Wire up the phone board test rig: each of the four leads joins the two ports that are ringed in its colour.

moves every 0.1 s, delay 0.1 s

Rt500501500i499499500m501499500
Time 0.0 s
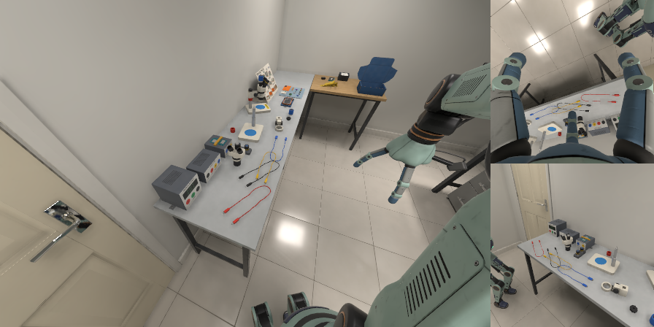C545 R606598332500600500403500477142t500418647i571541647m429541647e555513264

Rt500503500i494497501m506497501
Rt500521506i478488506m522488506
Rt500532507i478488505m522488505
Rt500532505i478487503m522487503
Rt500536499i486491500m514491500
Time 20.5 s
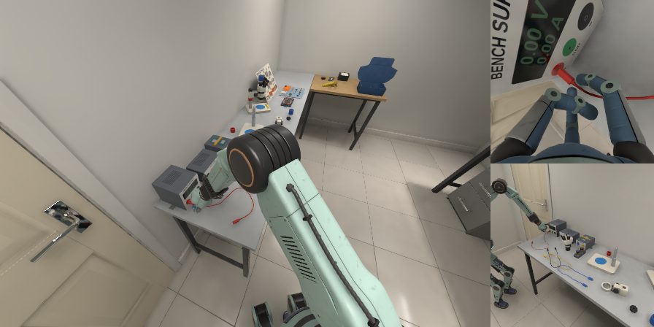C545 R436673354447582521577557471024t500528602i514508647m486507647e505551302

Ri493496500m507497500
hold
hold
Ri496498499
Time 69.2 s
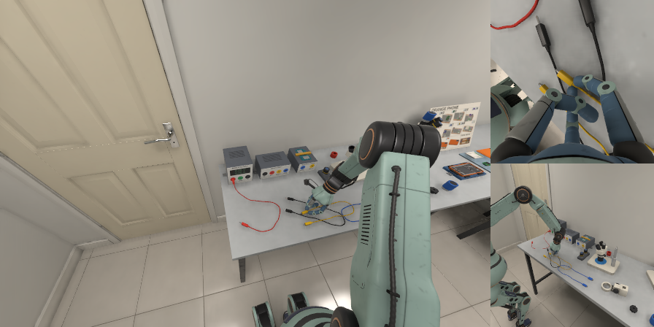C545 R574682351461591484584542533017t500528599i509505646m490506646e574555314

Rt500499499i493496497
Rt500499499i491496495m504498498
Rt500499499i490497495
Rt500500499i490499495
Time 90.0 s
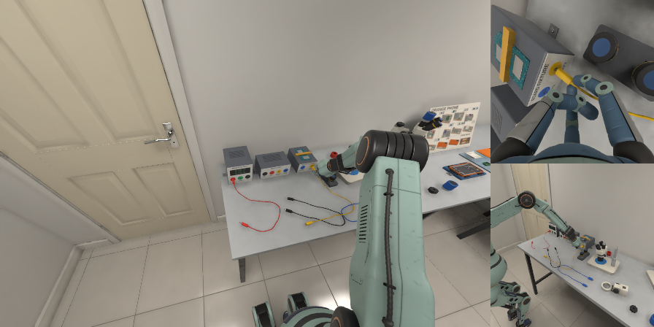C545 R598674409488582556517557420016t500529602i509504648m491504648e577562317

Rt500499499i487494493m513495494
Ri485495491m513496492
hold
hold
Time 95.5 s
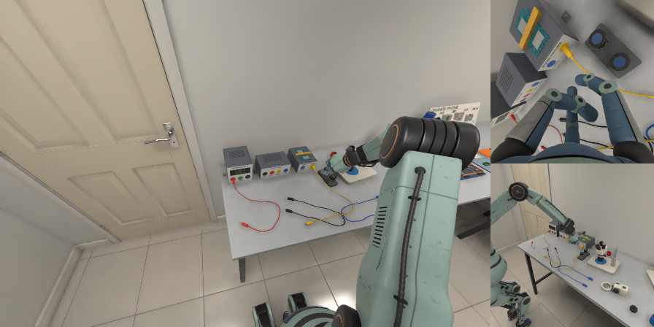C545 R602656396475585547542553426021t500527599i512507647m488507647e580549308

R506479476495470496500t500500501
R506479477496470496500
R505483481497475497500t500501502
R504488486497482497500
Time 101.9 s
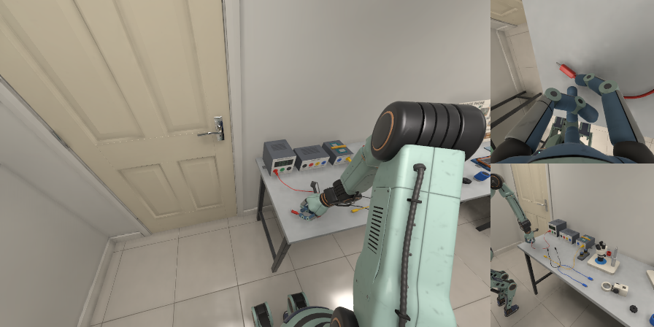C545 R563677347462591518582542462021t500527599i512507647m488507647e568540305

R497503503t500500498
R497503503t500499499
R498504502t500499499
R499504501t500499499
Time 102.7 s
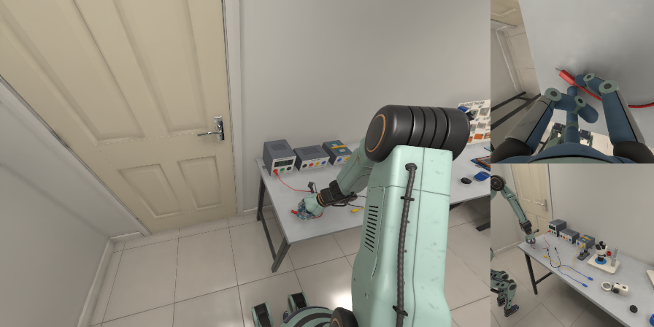C545 R561680348462591518582542462020t500527598i512507647m488507647e568543307

R500504500t500500502
R500504500
R500500500t500499499
Ri499501500m501502500
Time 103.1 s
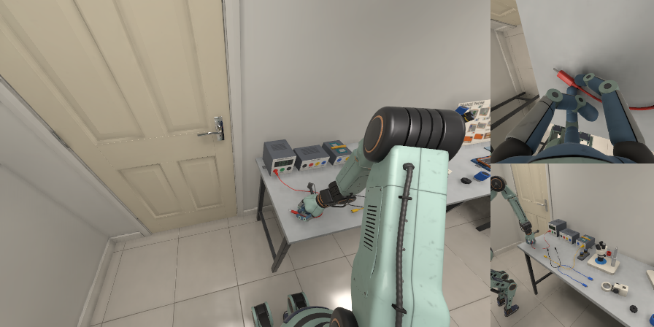C545 R561682348462591518582542462020t500528600i512506647m488506647e568544308

Rt500499498
hold
hold
Rt500501501m499500500
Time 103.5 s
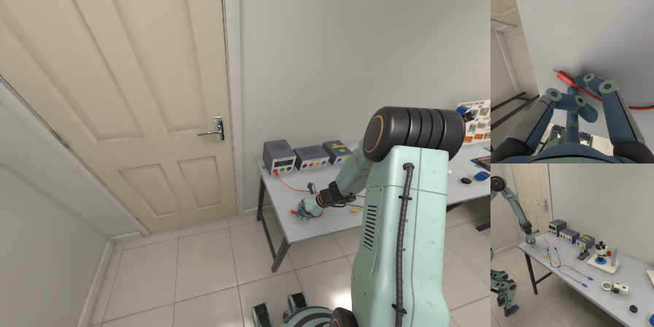C545 R561682348462591518582542462019t500527598i511507647m489507647e568544308

Ri497498500m499499500
Ri494496498m505496498
Rt500501502i494496498
Rt500500501i495497497m506497498
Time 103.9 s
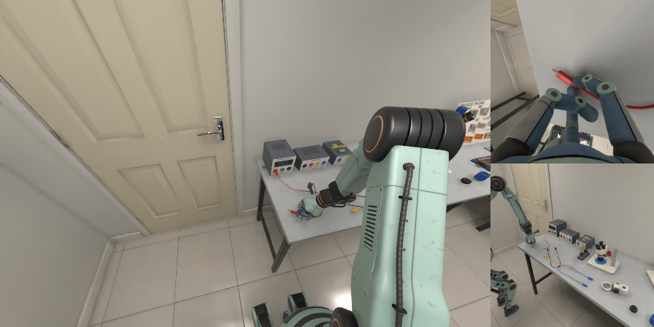C545 R561682348462591518582542462016t500528599i508505646m490505646e568544308

Rt500499498i494497497m506498498
Rt500499499i492497496
Rt500499499m506499499
Rt500500499i492498496m506499499
Ri491499496m508500498
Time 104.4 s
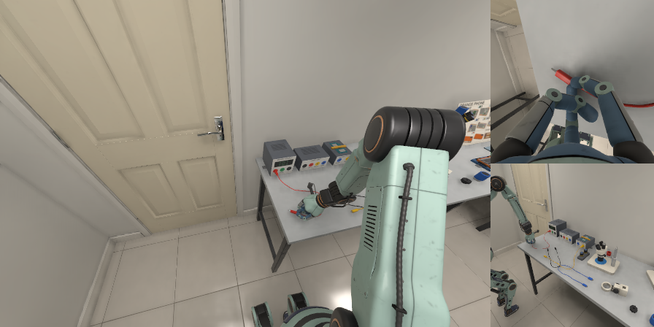C545 R561682348462591518582542462011t500527599i506502645m493503645e568544308

Ri490500495m510500496
hold
hold
hold
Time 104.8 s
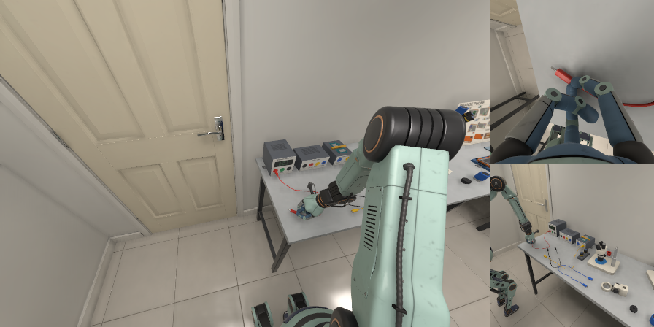C545 R561682348462591518582542462011t500527598i506503645m494503646e568544308

R502487501
R505474504500502500500
R512464511500509500500
R521460520500516500500
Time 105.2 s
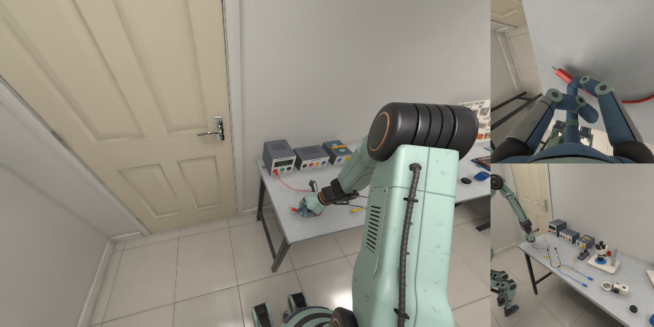C545 R562676349462591518582542461011t500527598i506503646m494503646e567540305

R529464528500520500500
R533473533500522501500
R536481537500523501500
R537488540500522500500
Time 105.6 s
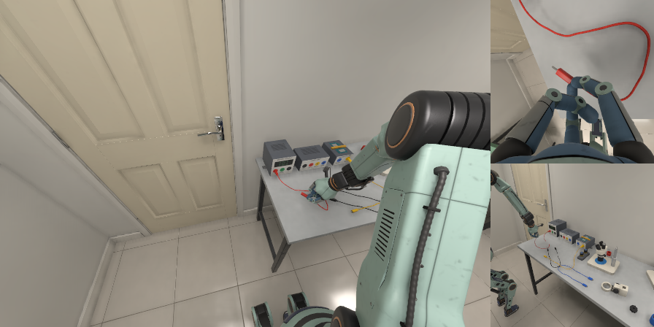C545 R572663359467591527570542443011t500527598i506503646m494503646e568534298

R537496542500522499500
R536502542500522499500
R533509543501522500500
R530516545501522500500
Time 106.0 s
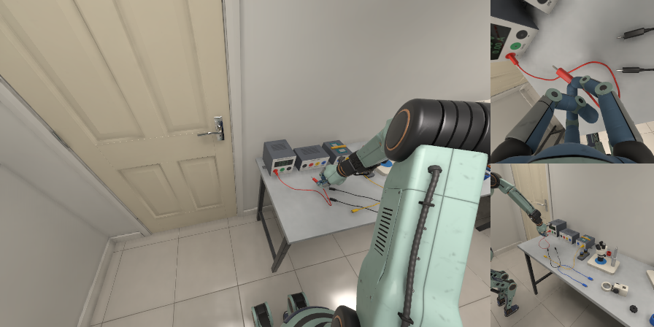C545 R590659379479591536544542421011t500527598i506503646m494503646e572539302

R522524544501518500500
R513529542501513499500
R504522536501507499500
R497512531
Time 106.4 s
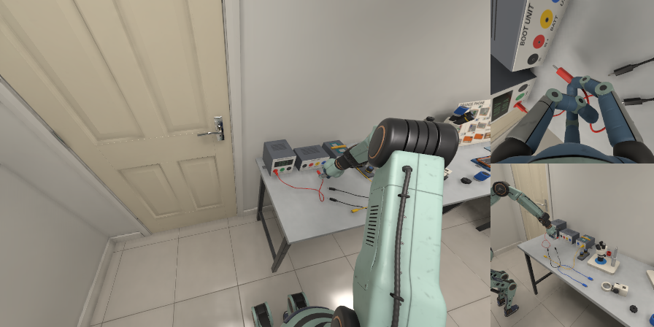C545 R600666395488591540523542412011t500527598i506503646m494503646e576554313

R496504518
hold
hold
hold
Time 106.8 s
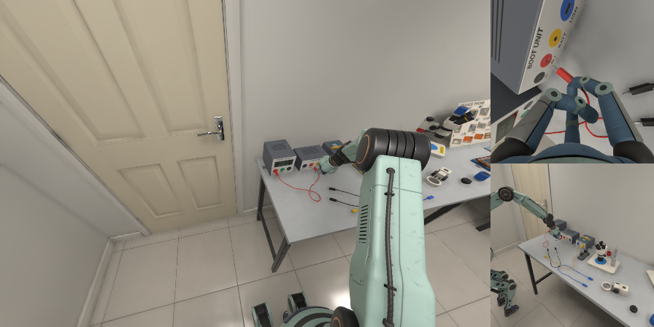C545 R600671406490591541520542412011t500527598i506503646m494503646e576561317

hold
hold
R497503504
R495505507
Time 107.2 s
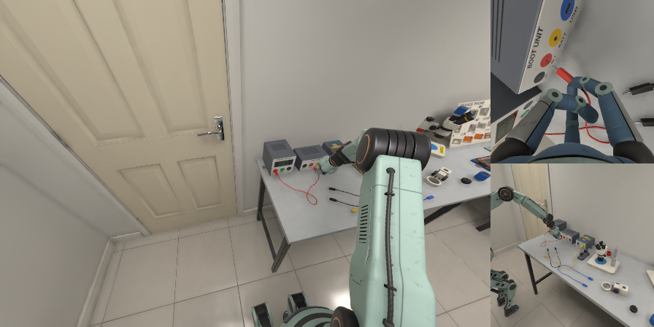C545 R600671406490590542520543412011t500527598i506503646m494503646e576560317

R496504507
R498501505
hold
hold
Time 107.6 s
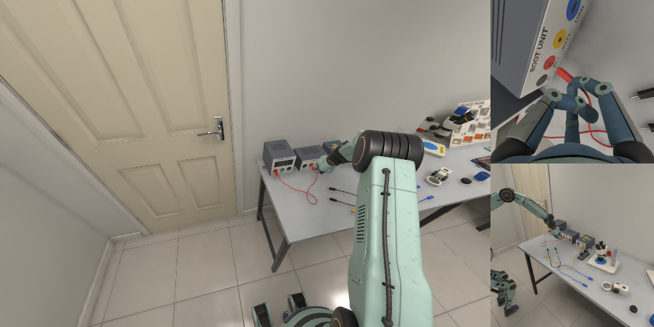C545 R598672408490590542520543412011t500527598i506503646m494503646e576563318

R500500500
hold
hold
R501499501
hold
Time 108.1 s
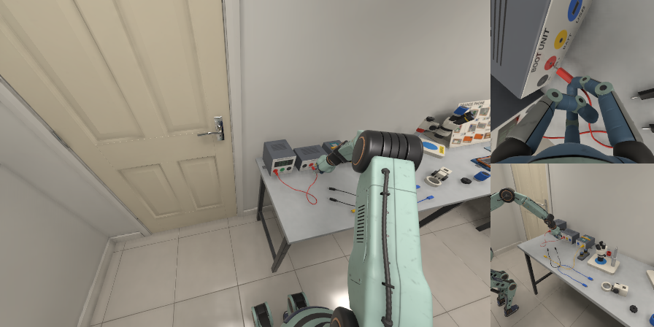C545 R598672409490590542520543412011t500527598i506503646m494503646e576563318

R500500502
R499500503
R499500504
R499500504
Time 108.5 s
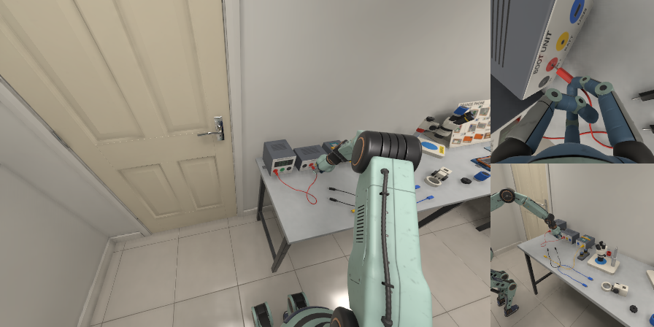C545 R598672410490590542520543412011t500527598i506503646m494503646e576563319

R500500503
Rt500500502m502499498
Rt500501502
R500499500
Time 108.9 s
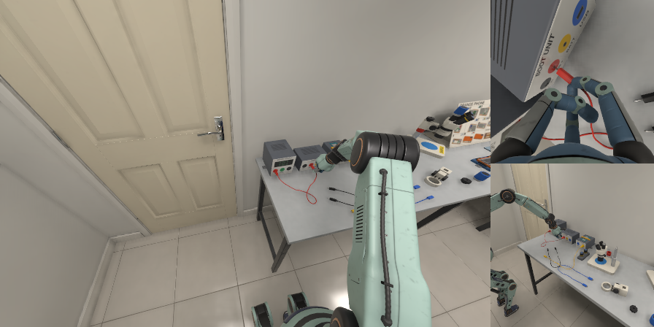C545 R598672411490590542520543412011t500527599i505504645m493503646e576564319

Rt500500498i492498495m505499497
Rt500499499m505499497
Rt500499499i493498496
hold
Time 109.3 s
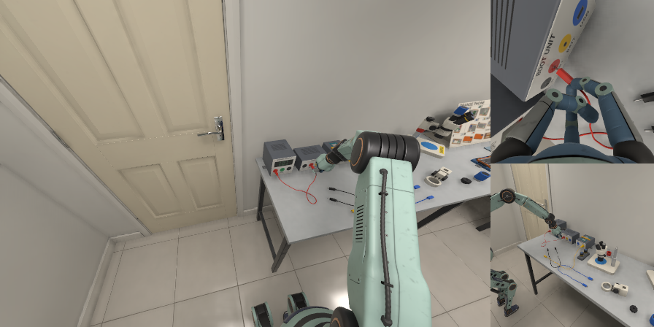C545 R598672411490590542520543412012t500527598i504504645m492503646e576564319

R500500503
R499500506
R499500507
R498500508
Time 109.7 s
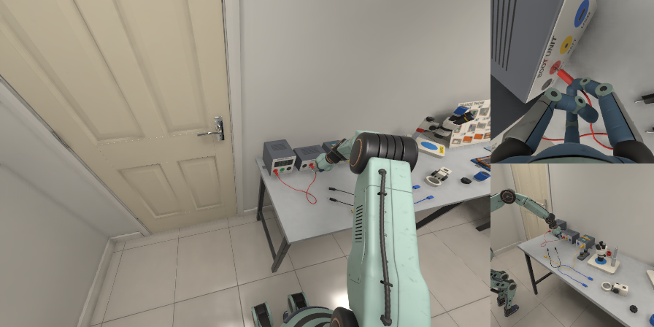C545 R598672412490591541520542412013t500527598i504506645m491505646e576565320

R498500506500500500500
Rt500501502
Rt500500499
hold
Rt500500499
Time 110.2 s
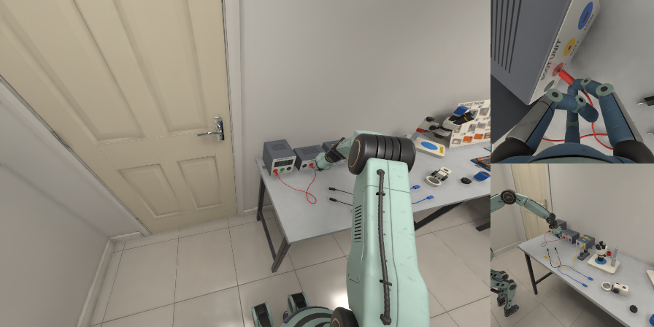C545 R598672413490591541520542412015t500527598i504507645m491506646e575566320

R500502503t500500501
hold
R500502503t500500502
hold
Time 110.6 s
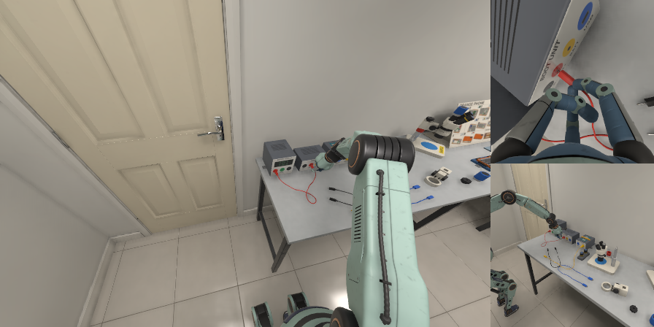C545 R598672413490591541520542412015t500527599i504507645m491506646e576567320

Rt500501502
hold
Ri500493498m506495497
Rt500500498i500489497m508493496
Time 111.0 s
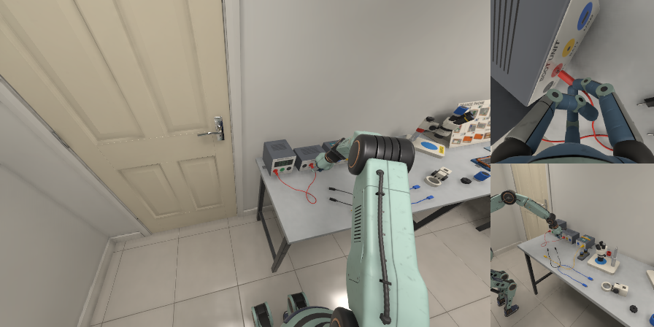C545 R598672413490591541521542412015t500528601i504507645m491506646e576567320

Rt500499498i498486495m508492496
Ri495485493m507491496
Ri493484492m507491496
Ri492486492m508491495
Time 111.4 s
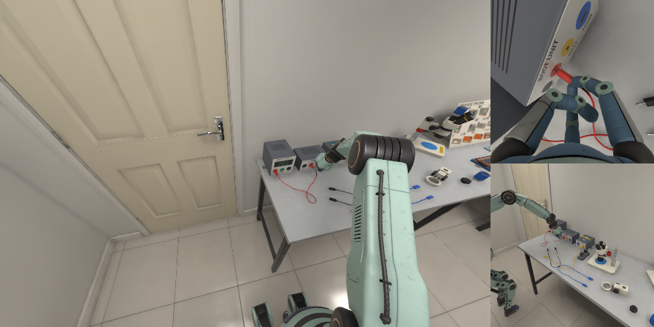C545 R598672413490591541520542412012t500527599i507502645m494503645e576567320

hold
hold
hold
hold
hold
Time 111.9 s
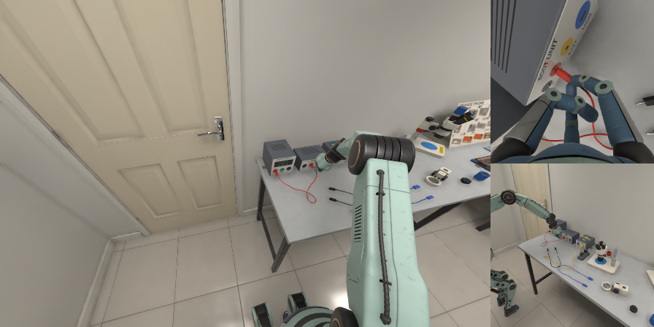C545 R598672413490591541520542411011t500527599i508500645m495501645e576567320

R498500507
R497500509
hold
hold
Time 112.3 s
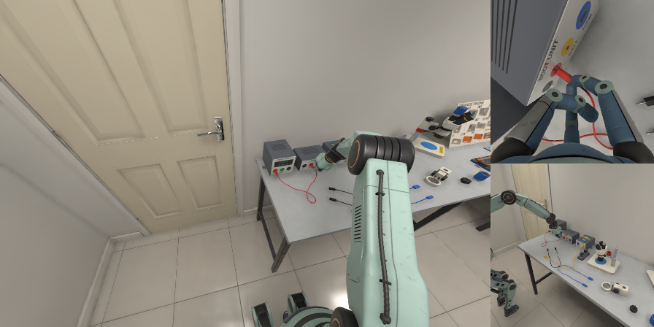C545 R598672413490591541520542411011t500527599i508501645m495502645e576567321

hold
Rt500500501
R498500506
R499500503t500501502
R500501500t500501502i493491494
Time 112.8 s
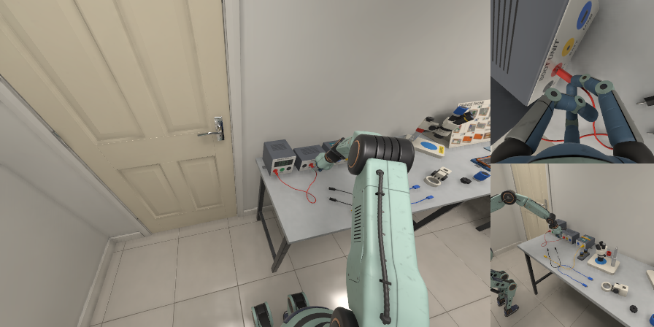C545 R598672413491591541520542411011t500527600i508501645m495502646e575567321

R500501497
R500500497
Rt500499497m506498496
Rt500499498m505501498
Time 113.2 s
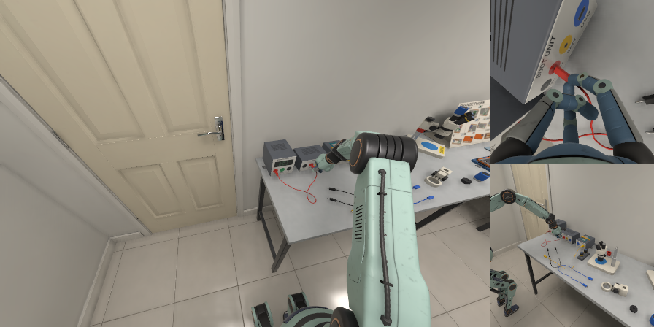C545 R598673411491591541520542412013t500528602i509496644m495497644e576565319

hold
Ri493495495
Ri506504500m492504502
Rt500501501m493504501
R500500500i506504500
